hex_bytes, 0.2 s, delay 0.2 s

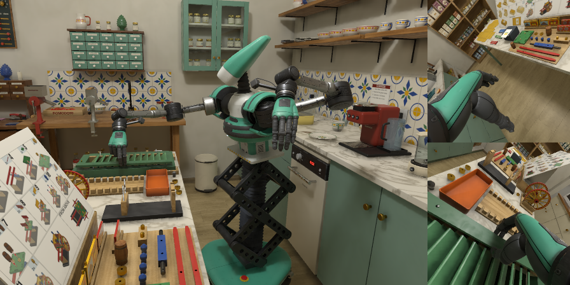R -403 441 1318, 2 100 -1, 18 -1 -98, 28, tips 14 25 124, 23 68 126, 6 68 125, -10 43 56, -22 42 51. L 202 236 923, -1 100 0, 20 1 98, 96, tips 15 12 123, 21 -106 124, 4 -106 125, -13 -107 122, -28 -104 102. Base. Camera 1366, 0 25 97, 100 -2 0

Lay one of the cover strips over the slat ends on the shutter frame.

7FE80582D7F9843800DCA800800800800800800800800800800800800800800800800800800800800800000800800800800800800800800800800800800800800800800800800
